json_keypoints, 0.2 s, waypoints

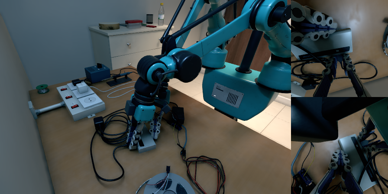R 713 33 21, 40 37 -83, 66 -75 -2, 0. L 799 16 24, 25 -5 -97, 26 97 1, 15. Camera 989 329 429, -52 -67 -53, -79 61 1
{"right": {"points": [664.1, -11.5, 121.5, 706.0, 40.9, 21.5, 719.2, 25.8, 21.2]}, "left": {"points": [768.3, 23.0, 140.2, 803.2, 33.6, 24.5, 794.1, -0.6, 24.0]}}

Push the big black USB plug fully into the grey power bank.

{"right": {"points": [663.5, -12.1, 121.0, 708.3, 39.2, 21.6, 721.2, 23.9, 21.6]}, "left": {"points": [767.4, 22.6, 141.0, 798.0, 26.6, 24.5, 792.9, 6.9, 24.3]}}
